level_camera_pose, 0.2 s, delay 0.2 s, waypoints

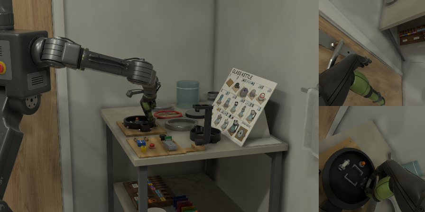R -48 586 2128, 22 97 8, -35 0 94, 14, tips 15 26 124, 15 67 125, 6 44 63, -10 41 57, -22 41 51. L -653 508 2271, -3 100 0, -63 -2 -77, 96, tips 15 12 123, 21 -106 124, 4 -106 125, -13 -107 122, -28 -104 102. Base. Camera 623, 0 24 97, 100 0 0
R488646782522597508465500594014t500500500i500500500m500500500r500500500l500500500 L337627818497600500437498423096t500500500i500500500m500500500r500500500l500500500 B500500500

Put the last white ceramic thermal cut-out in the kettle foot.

R486646780522597507470500595000t500504499i500497499m500500504r500500502l500500502 L337627818498600500437498422096
